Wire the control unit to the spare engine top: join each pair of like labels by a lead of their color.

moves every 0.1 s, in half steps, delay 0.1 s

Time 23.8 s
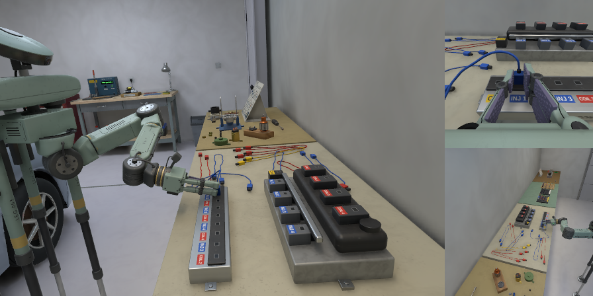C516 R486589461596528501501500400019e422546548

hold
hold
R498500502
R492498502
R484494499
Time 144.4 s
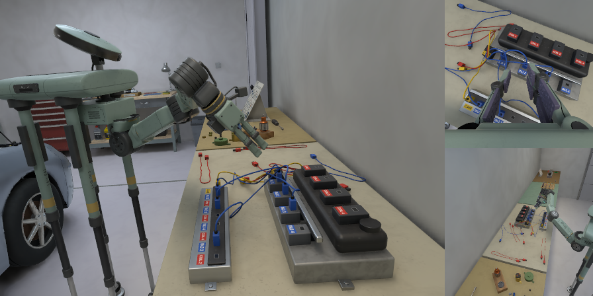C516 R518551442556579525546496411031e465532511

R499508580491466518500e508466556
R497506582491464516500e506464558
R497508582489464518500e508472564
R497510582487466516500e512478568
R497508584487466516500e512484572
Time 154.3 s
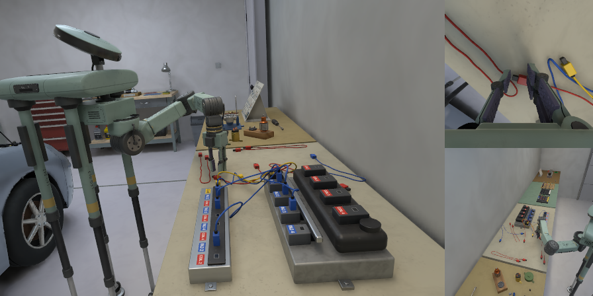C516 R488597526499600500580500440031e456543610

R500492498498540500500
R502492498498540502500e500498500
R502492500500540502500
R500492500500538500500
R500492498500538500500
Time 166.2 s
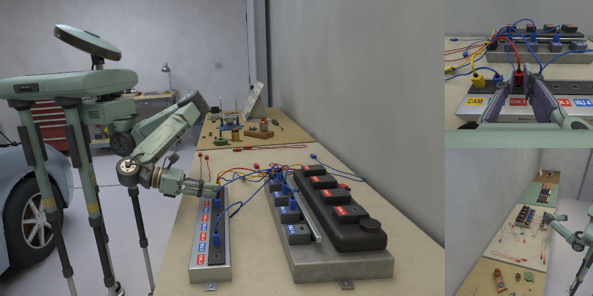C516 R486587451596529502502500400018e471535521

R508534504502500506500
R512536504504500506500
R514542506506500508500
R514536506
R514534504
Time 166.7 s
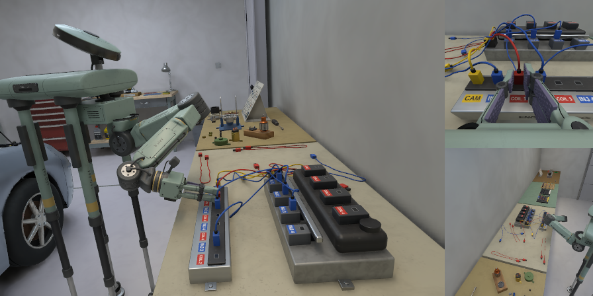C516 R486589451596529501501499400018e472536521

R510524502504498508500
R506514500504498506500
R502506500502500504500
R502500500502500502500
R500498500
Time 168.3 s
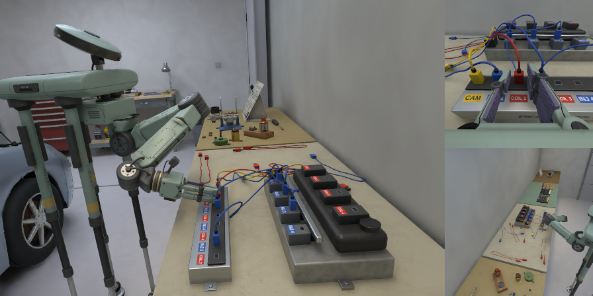C516 R484588451596529501501500400031e470534520

R450464502502512514500
R450446502501520522500
R462434503503524526500
R476424505505528530500
R488422510505528530500e517496593
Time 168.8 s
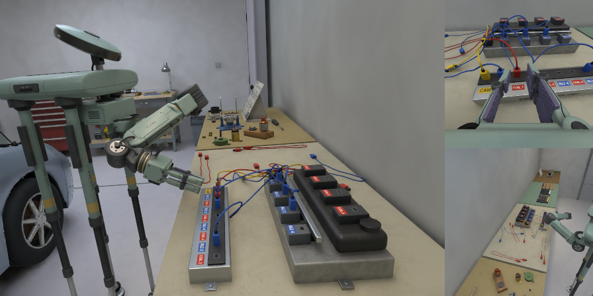C516 R474576451588545487486500401031e470526534

R507428524507528528500e529528599
R525438543509528528500e526538609
R536452557509526526500e518538615
R542462565509526526500e510538614
R546476566511528524500e500534608
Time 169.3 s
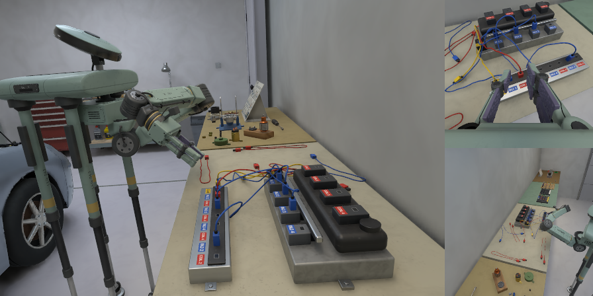C516 R478560461568567471461500408031e475534561

R548482568513528524500
R546488568515528525500
R548492568517528525500
R548496568517528523500
R546498568519526523500e491516538
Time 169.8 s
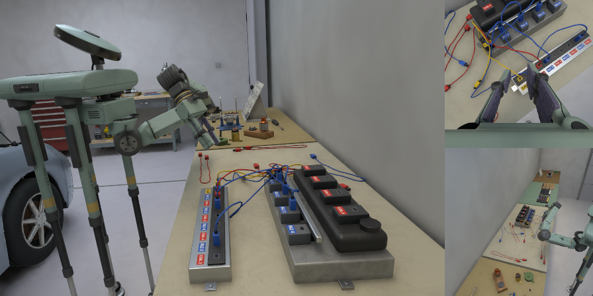C516 R490556479543584467439500421031e474544581

R548500568521526521500e485498534
R548504566521528519500e479478529
R546512564523528519500e487486518
R546520564523528519500e490484510
R540534555525528517500e492484504
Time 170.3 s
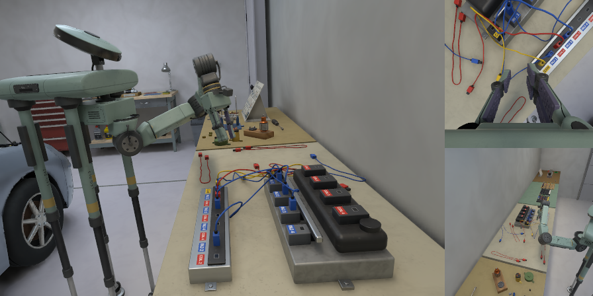C516 R503558498516596478420500440031e471542587

R538542551526526515500e496488498
R533552545526528513500e498486494
R527562535526528513500e502492488
R519570523528526511500
R514576512528526509500e513500470
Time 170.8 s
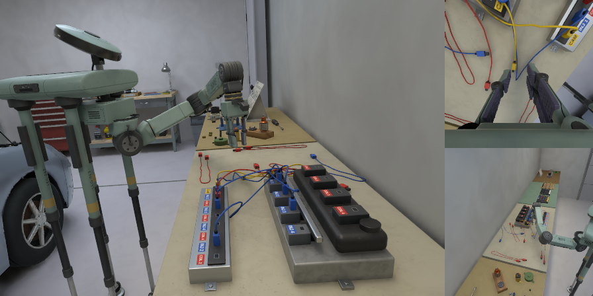C516 R511572508501600498407500462031e471540585

R506572504526526509500e509490468
R502560500524522507500e509492468
R500542498516516503500
R500526498508508500500
R500512500504504500500
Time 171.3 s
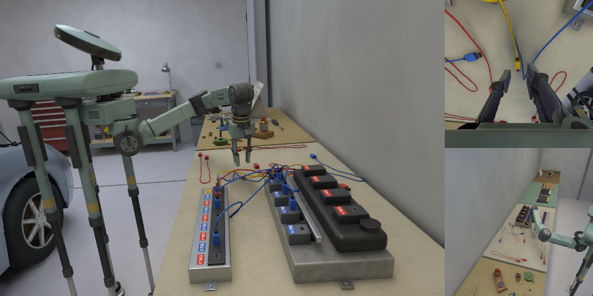C516 R512586509497599516402500478031e474540578

hold
R500500500
hold
R500502500498498500491
R504514500498496500500
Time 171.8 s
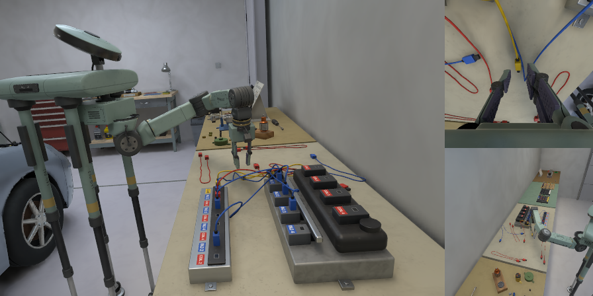C516 R512587508497599516402500478028e474540578

R506526502496494500500
R506534502496494500500
R506534502496494500500
R504532502
R502530502
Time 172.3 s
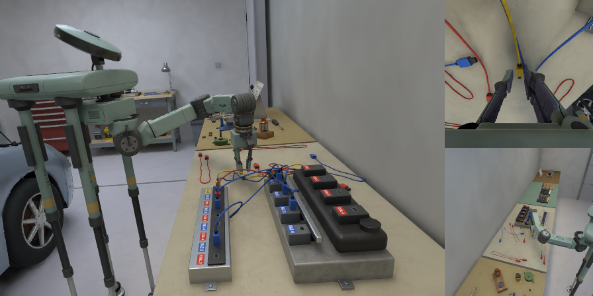C516 R513594509496599514403500474022e474544580

R500524500
R500518498
R500512500
R500508500
hold
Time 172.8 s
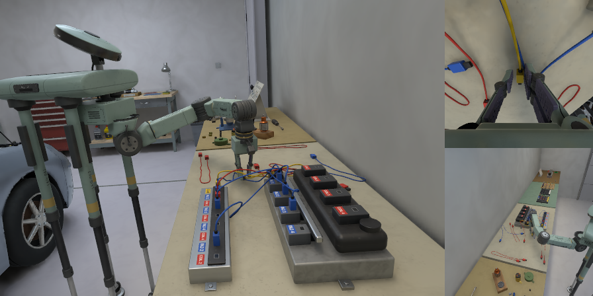C516 R513599509496599514403500474022e475546581

hold
hold
R500500500500500500478
hold
hold
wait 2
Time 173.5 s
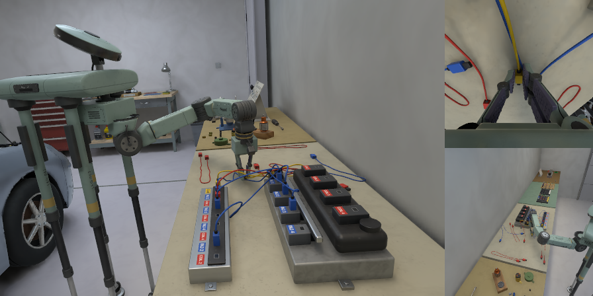C516 R513599509496599514403500474014e475547581

hold
hold
hold
hold
hold
Re496486500
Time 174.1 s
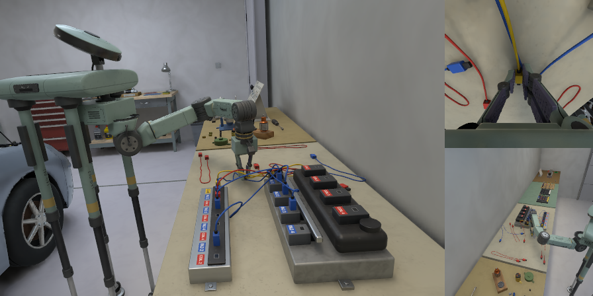C516 R513599509496599514403500474014e475547581

Re488460498
Re480442495
Re476434491
Re476436487
Re477438483
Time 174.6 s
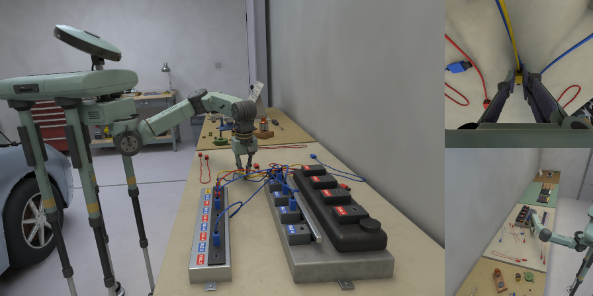C516 R513599509496599514403500474014e470533579

Re479448483
hold
hold
hold
R500492500496500498500
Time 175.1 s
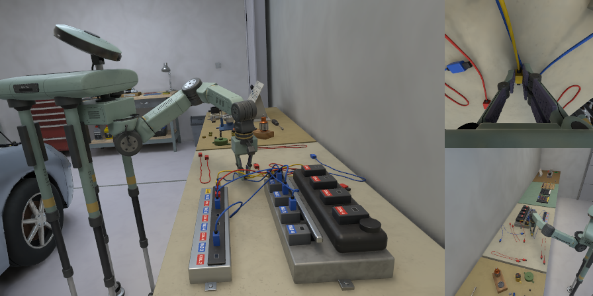C516 R513599509496599513403500474014e468526576

R500482502492500498500e493506524
R500466504482502495500e490518550
R504454506472502493500e486530570
R510442504464502491500e487544578
R514440502462502491500e492560572
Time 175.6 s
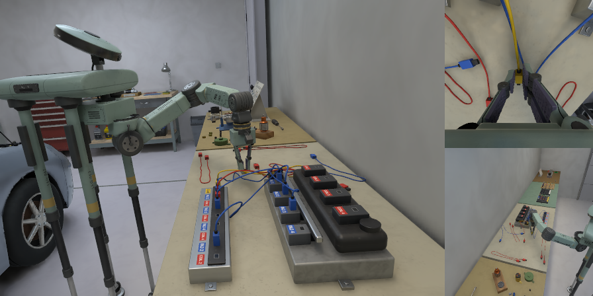C516 R515588510503600491403500476014e465532589

R522444499462504491500e492556560
R528450495462506491500
R534454491462508493500
R536458487462508493500
R543462483462508493500
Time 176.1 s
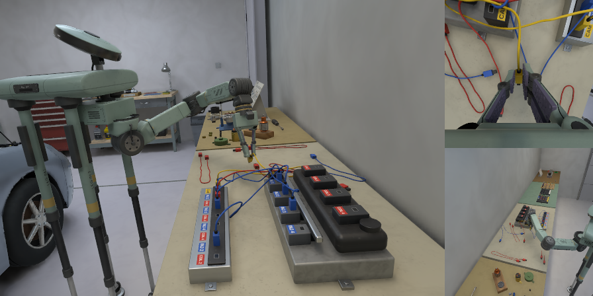C516 R521577508507592462402500481014e464544601

R545466483462506493500
R545472479462508493500
R545474475462508493500
R545478471462510495500
R541482465462510497500
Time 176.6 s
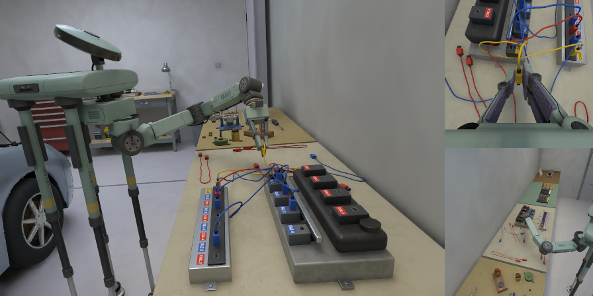C516 R533569503508574433401500488014e467557601

R537490459462510497500
R532498453464508497500
R522508455466508497500
R511514456468508497500
R505512468478506499500
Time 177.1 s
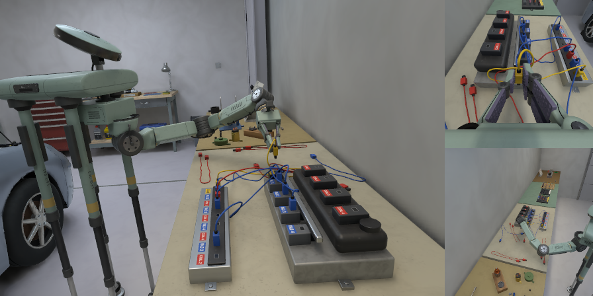C516 R540569490502547412400500497014e472574595

R501508480488504500500
hold
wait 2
R500500500
R500500498
R500502488
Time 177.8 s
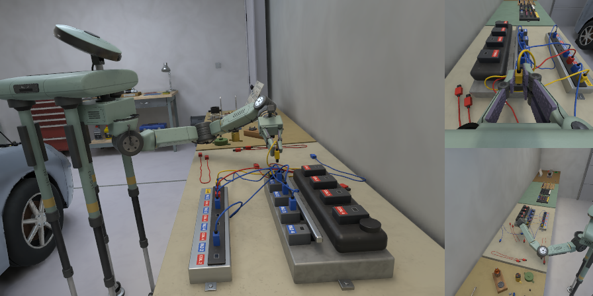C516 R540570489501545411400500498014e472577593

R501506476500500502500
R501508470
R501508472
R501504482
hold
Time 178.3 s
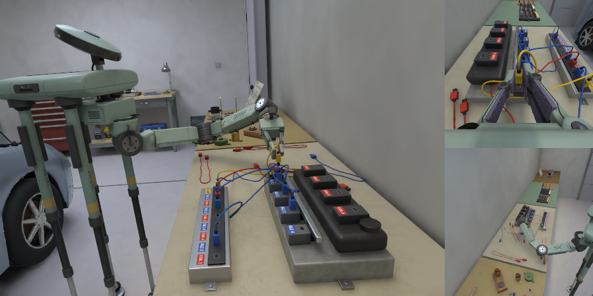C516 R541572483501545411400499499014e474577590

hold
hold
R504506496500504504500
R508512492500506506500
R508518492
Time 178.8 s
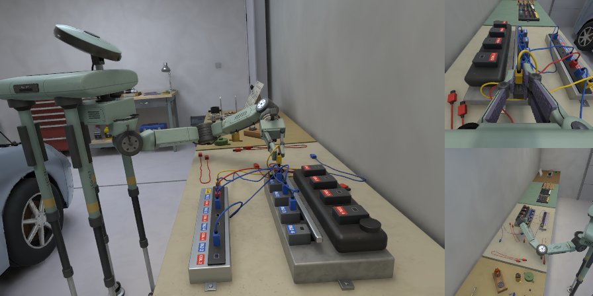C516 R542573482497545411400497501014e475578588

R504520496
R502518500
R500514500
R490512498
R478510491
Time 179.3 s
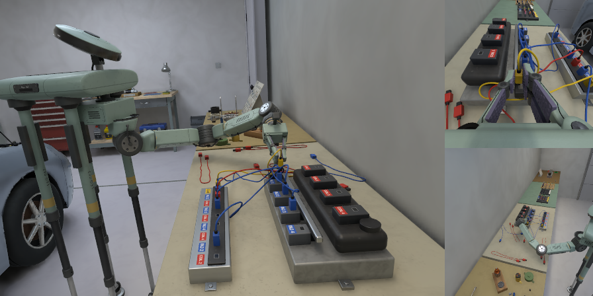C516 R541577481498544410400497501014e475580588

R472502491
R470500491
R472500493
R476500491
R484500495
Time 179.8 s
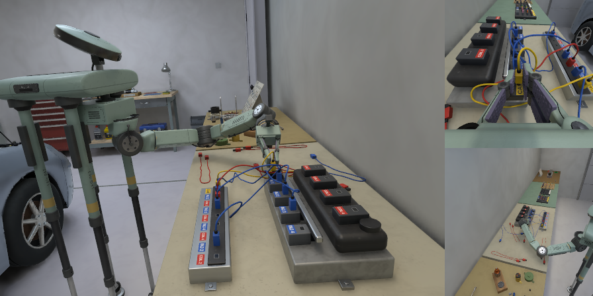C516 R534577479498545411400497501014e473581591

hold
R508500504
R518500509
R524500511
R524500511
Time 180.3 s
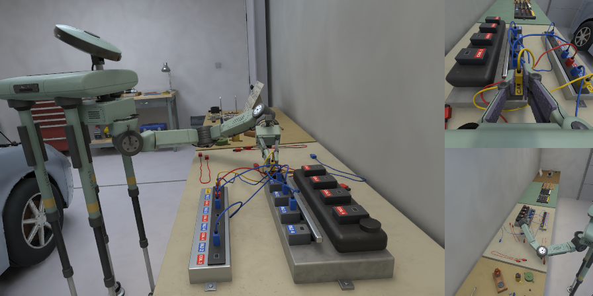C516 R537577481497545411400497501014e474581590

R522500511
R520500511
R512500506
hold
hold
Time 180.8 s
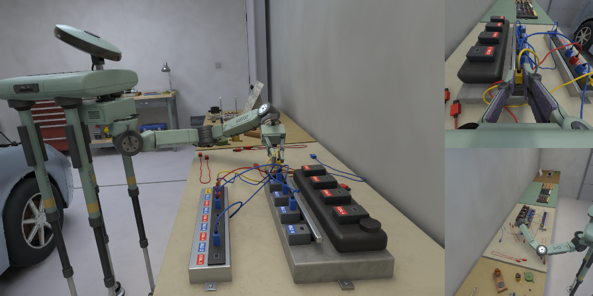C516 R540577482497545411400497501014e474580589

hold
R502500500
R504500500
hold
R500502500
R498510498
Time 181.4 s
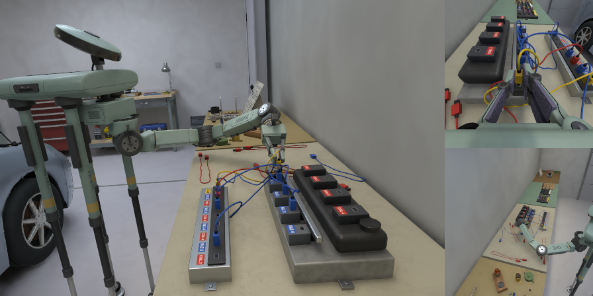C516 R541577482498545411400497501014e475580589

R500520498
R498532492502502502500
R498546486506502502500
R497550484508502502500
R497560480510502504500
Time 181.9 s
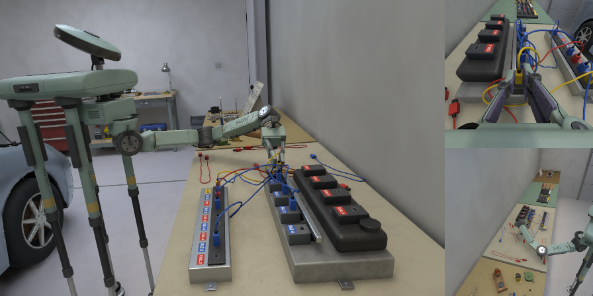C516 R541579482498544410400497501014e474582589

R497556480
R497548480
R498536486508502502500
R500520492506502500500
R500510496504502500500
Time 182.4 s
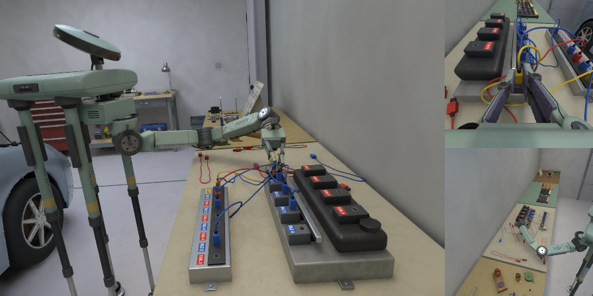C516 R541580483498544410400497501014e474583589

R500500498502500500500
hold
R500498496
hold
hold
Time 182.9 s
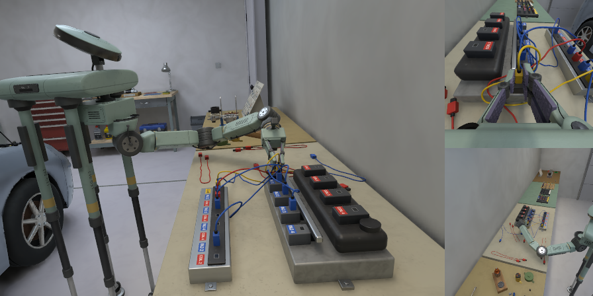C516 R541580483498545411400497501014e474582589

R500500500
hold
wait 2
R500500500500500500517
hold
R502500500
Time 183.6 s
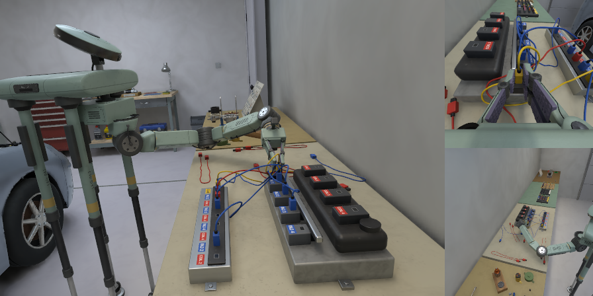C516 R541580483498545411400497501019e474582589

hold
hold
hold
R500500502
R500498508
R499494516504498500500
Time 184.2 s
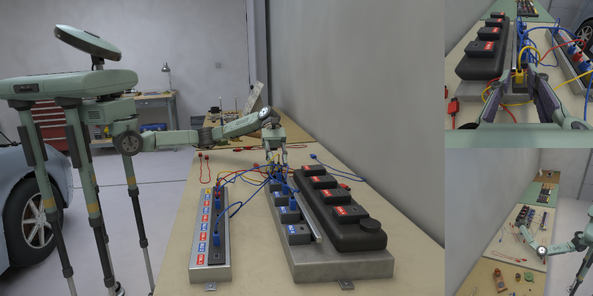C516 R541580484498545411400497501031e474582589

R499488526512496500500
R497482532520492501500
R497478534528486501500
R497474534534482501500
R497466530536480503500
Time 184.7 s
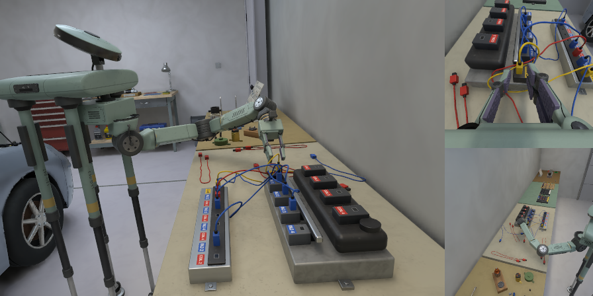C516 R540574492507564423401497489031e472569594

R497462526534480505500
R499458518534478505500
R500456514532476507500
R498456512530474507500
R502456514530474509500
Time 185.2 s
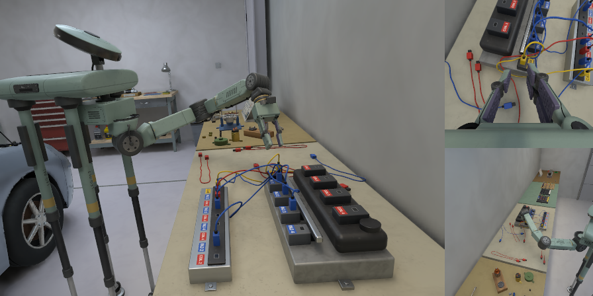C516 R540564496515581444405497470031e471546590

R503458518530472509500
R505464522526472511500e499452456
R505470528524470511500e501466460
R507472530524468513500e497458456
R509474532522468513500e493454456
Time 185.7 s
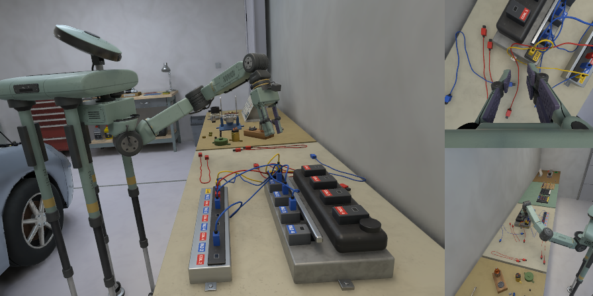C516 R541555502518593469416498445031e470532579

R509478534520468515500
R509488538518468515500
R511498536518468515500
R511510534516466515500
R509524530514466514500
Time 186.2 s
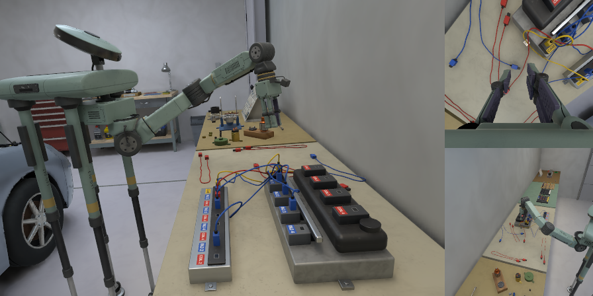C516 R544553512510599490439498421031e470526569

R507536524512466514500
R505542516512464514500
R504544510510464514500
R504544508508464514500
R504544506506462514500
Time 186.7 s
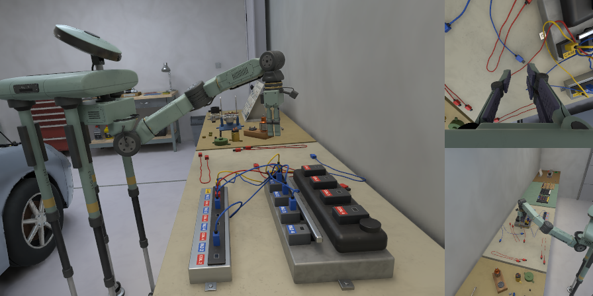C516 R545564516498600500468499405031e473530563

R504546504505462516500
R504544502504464514500
R504546502504464514500
R502546504502462512500
R502546502500462512500
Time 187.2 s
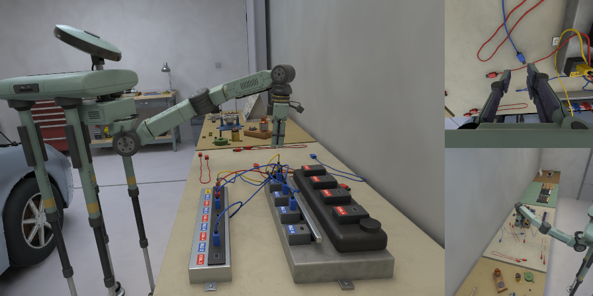C516 R546575517486599500498500400031e477537558

R502544504500462512500
R502544502500462512500
R502546502498462512500
R502544502498462510500
R502540502498464508500
